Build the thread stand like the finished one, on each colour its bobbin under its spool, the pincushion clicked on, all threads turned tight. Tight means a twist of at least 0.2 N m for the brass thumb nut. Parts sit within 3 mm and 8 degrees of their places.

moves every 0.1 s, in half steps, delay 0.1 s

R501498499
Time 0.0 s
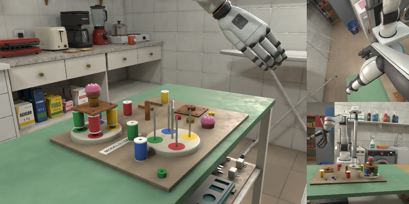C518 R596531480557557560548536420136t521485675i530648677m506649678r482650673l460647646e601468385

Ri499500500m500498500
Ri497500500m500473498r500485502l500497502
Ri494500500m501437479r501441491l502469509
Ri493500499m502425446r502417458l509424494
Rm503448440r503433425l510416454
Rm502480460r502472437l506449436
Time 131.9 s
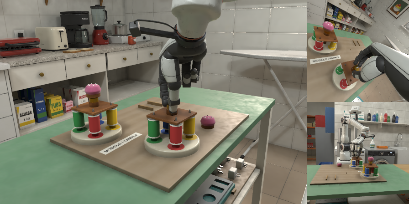C518 R513559410500600509490491599023t522543677i534588678m509588678r486557594l469556584e619463363

Ri499495500m500495500
Ri499494500m501500500
Rt500507499i499497499m500498499
Rt501519495i499493497m499492496r500500497l501500497
Rt503530490i498487494m499486493r500500496
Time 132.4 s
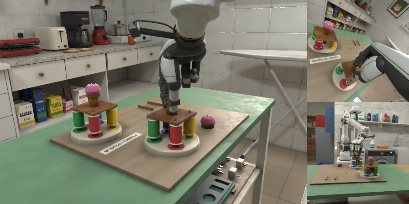C518 R513559410500600509491491599019t521543677i534583678m509584678r486557594l470556584e619463363

Rt502524493i498489496m499488495r500500496l501501496
R501498501501502501500t502521493m500490495r500500496l501501496
R501498501501516501500r500500496
R500498500500532500500r500501496l500501497
R499498501500544500500t502522493m499488495r500501496l500501497
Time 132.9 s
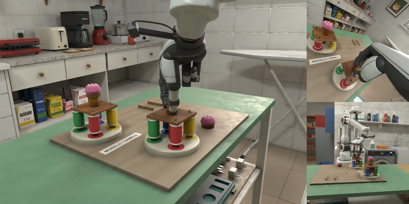C518 R513559410500600509495491599016t522545676i534582678m509584678r486557587l470557578e617463363

R500498500500552500500t503524492i497488496m498485494r500501496l500501497
R500498500499556499500t505523493i498490496m498485494r500501496l500501497
R501498501499558499500t506521494i498491497m499486494r499501497l500501497
R501498501500558497500t508521494r499501498
R501498501501556499500t508522493i497490496m500486493r499502498
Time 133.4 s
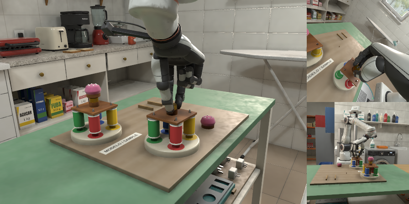C518 R513559410504600508543491590014t518547675i534580677m508584678r486559581l469559573e599465364

R500498503500556500500t508523492m500485493
R500498503499558499500t509525491i497488495m500484492r500502499
R501498501499558499500t510527491i497487495m499482492
R501498501500556500500m499482491
R501498501500552500500
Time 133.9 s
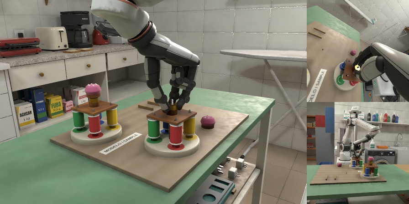C518 R513559410508600505583490555013t517548675i534580677m509585678r486561580l469559572e582471368

R501498499499544501500t513527490i497489495
R501498499499534501500
R501498499499524501500t514526491m498479490
hold
R501498499499504501500
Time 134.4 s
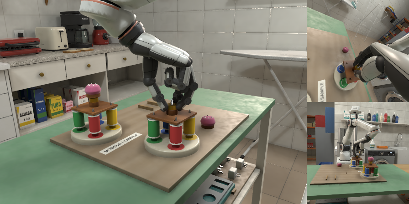C518 R513559410510600502597490522013t517549675i534580677m509587678r486561580l469559572e574475373

hold
Rt515526491
Rt512520494i497490497m500484493
R501496499t504507499i499497499m500494498
R501496499500502500500t500499500i500501500m499500500
R501496499t500499500m499501500
R503494497t500498499i500501499m500501499
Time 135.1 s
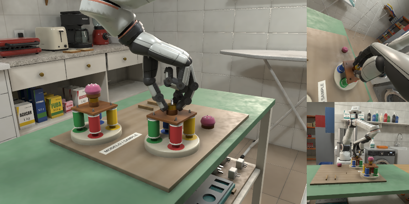C518 R512559411509600502598490520017t516547675i535582678m508589679r486561580l469559572e573475374

R503480500t500498499i500502499m500501499
R503468503500498500500t501495500i499506500m500503499r500499502l500499502
R503474503t503496501i499508500m501503499r500500505
R504490501t504497502i499506501m501502500r500498505l501497507
Rm501500500r500497509l501498505
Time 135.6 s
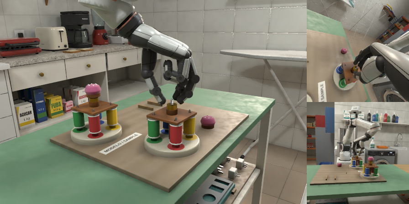C518 R512554411509600502598490520027t518542675i534590677m509592678r486560583l469558574e574475373

Rt502500501r500498507
Rr500499507l500500502
Rt501500500r500500503l500500502
Rr500500502l500500502
R504498501l501500502
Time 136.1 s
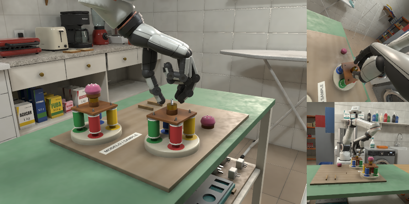C518 R512554411510600502597490520029t521542677i534591678m509592678r486557593l469556581e574475373

Rl501500502
Rl501500502
Rl500500502
hold
R508486506499496501500t500494500i500506500m500505500l500499501
R521466516499490501500t500489500i500511500m500511500
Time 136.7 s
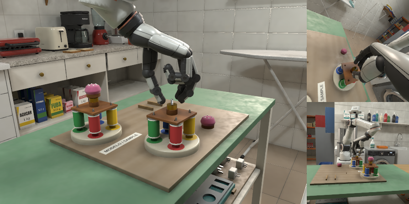C518 R513554411510600502597490521029t521541677i534592678m509592678r486557593l469556584e574475373

R537462531500482503500t500484500i500516500m500515500
R552480547499474504500t500487500i500513500m500513500
R562502554499468504500
R563516556499466504500
R560526553499468504500
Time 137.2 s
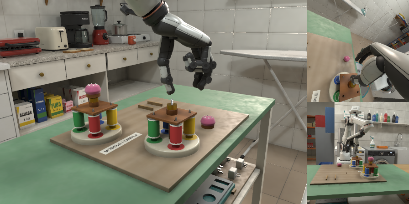C518 R525550422506600501590494542065t521523677i534610678m509610678r486557593l469555584e588468372

R559534554499468504500
R559546554500468503500
R555556550500472503500
R546564541500476503500
R537570531500482503500
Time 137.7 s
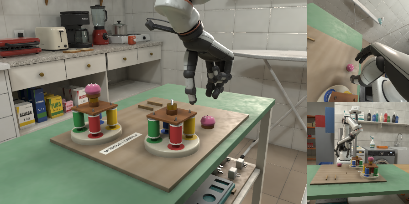C518 R539562436501600499575499567066t521523677i534610678m509610678r486557593l469555584e605464369

R524564519501488501500
R513548510
R506530503503498500500
hold
hold
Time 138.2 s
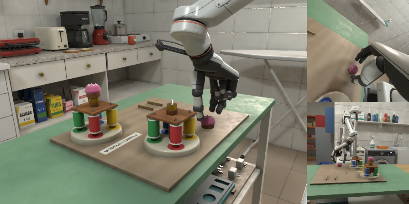C518 R544576440501600499569500572066t521523677i534610678m509610678r486557593l469555584e606464369

R500498500500500500500
hold
R500510500t500508500i500495500m500495500
R500528500
R500538500i500495500m500495500
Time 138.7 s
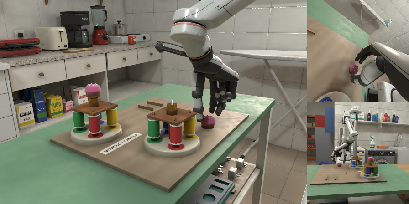C518 R543577440501600500569500573059t521527677i534607678m509608678r486557593l469555584e605464369

R500536500t500504500i500495500m500495500
R501520499t500504500i500495500m500495500
R501508499i500495500m500495500
Rt500504500i500495500m500495500
Rt500504500i500495500m500495500
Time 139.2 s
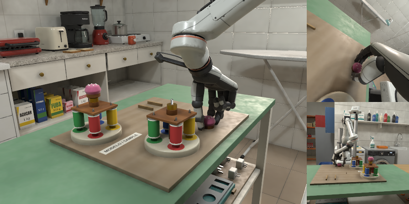C518 R543583439501600500569500573044t521534677i534599678m509599678r486557593l469555584e602465371

Rt500505500i500495500m500495500
Rt500505500i500495500m500495500
Rt500501500i500495500m500500499
Rt500503499i500499500m500499499
Rt501507498i500500499m500497499r500500499l501501499
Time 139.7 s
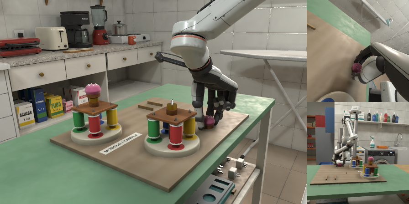C518 R543583439500600499569500573037t521535677i534592678m509595677r486557593l469555584e602465371

Rt501509498i500499499r500500496l501501496
hold
Rt500505499m500497499r500500496l501501496
Ri499498500r500500496l501501497
Rm500496499r500500496l500501497
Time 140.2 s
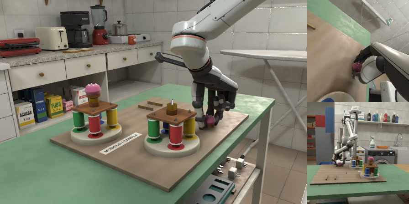C518 R543584439501600499569500572034t522538676i534593678m509594678r486557588l470557579e602465371

Rr500501496l500501497
hold
R501494501r499501497l500501497
R500486500
R496466496500498500500r499502498
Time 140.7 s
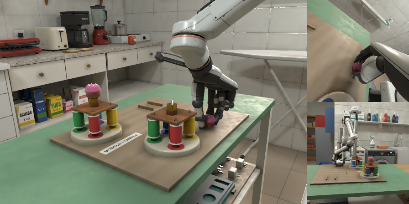C518 R543583440501600500569500573034t522538676i533593678m509594678r486558583l470558575e602465371

R492438489500496500500
R480416477500492500500
R465410464500486500500
R452412452500482500500
R445420445500478500500
